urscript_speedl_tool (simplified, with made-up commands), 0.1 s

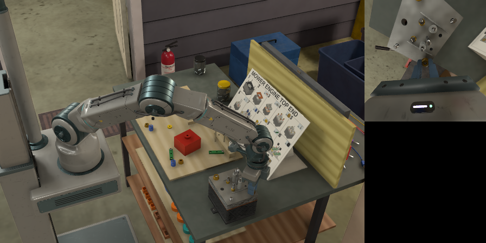R 239 1090 1002, 0 100 0, 50 0 86, 16. Base. Camera 1926, 0 62 78, 100 0 0

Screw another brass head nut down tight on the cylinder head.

speedl(in_tool([0.000, 0.000, 0.000, -0.01, 0.00, 2.24]), a=5)
rq_move(254)
set_base([0.000, 0.000, 0.00])
